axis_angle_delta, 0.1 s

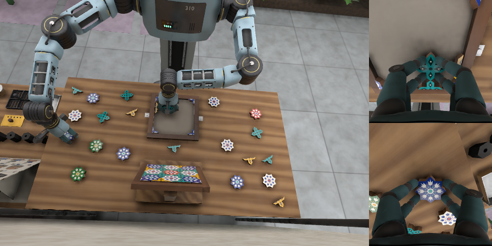R 550 -459 18, 0 1 -100, -53 -85 0, 46, tips 19 -31 131, 19 31 131, -19 31 131, -19 -31 131. L 387 -29 28, 0 0 -100, 0 -100 0, 12, tips 19 15 130, 19 -14 131, -19 -14 130, -19 15 130. Base. Camera 862 -6 897, -42 6 -91, -3 100 8

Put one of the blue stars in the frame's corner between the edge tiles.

right position: 0.0 0.0 -0.1; rotation: -0.06 -0.94 0.33 0.1; gripper: 2.7; thumb: 0.0 0.5 0.0; index: 0.0 -0.5 0.0; middle: 0.0 -0.5 0.0; ring: 0.0 0.5 0.0
left position: 0.0 0.0 -0.2; gripper: 0.0; thumb: 0.0 -0.8 -0.3; index: 0.0 1.4 -0.5; middle: 0.0 1.2 -0.5; ring: 0.0 -1.3 -0.5
base: 0.0 0.0 0.0
